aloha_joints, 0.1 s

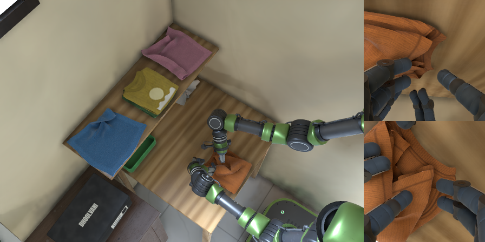R joints -17 29 56 34 -105 62, 557 -16 868, 0 0 -100, 75 -67 0, 27, tips 0 -23 146, 12 22 147, -12 22 147. L joints -4 8 77 -142 43 0, 579 55 860, 0 -61 -79, 100 0 0, 30, tips 0 24 146, 12 -23 146, -12 -23 147. Torso joints 729. Base. Camera 282 552 2493, 29 -34 -90, -81 -58 -4
[-0.069, 0.137, 1.346, -2.480, 0.758, 0.005, 0.24, 0.000, 0.024, 0.146, 0.012, -0.023, 0.146, -0.012, -0.023, 0.147, -0.291, 0.500, 0.982, 0.601, -1.841, 1.076, 0.22, 0.000, -0.023, 0.146, 0.012, 0.022, 0.147, -0.012, 0.022, 0.147, 0.729, 0.000, 0.000, 0.000]

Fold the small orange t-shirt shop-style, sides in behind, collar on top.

[-0.069, 0.141, 1.321, -2.465, 0.741, -0.014, 0.24, 0.000, 0.024, 0.146, 0.012, -0.023, 0.146, -0.012, -0.023, 0.147, -0.293, 0.509, 0.935, 0.596, -1.808, 1.056, 0.22, 0.000, -0.023, 0.146, 0.012, 0.022, 0.147, -0.012, 0.022, 0.147, 0.729, 0.000, 0.000, 0.000]
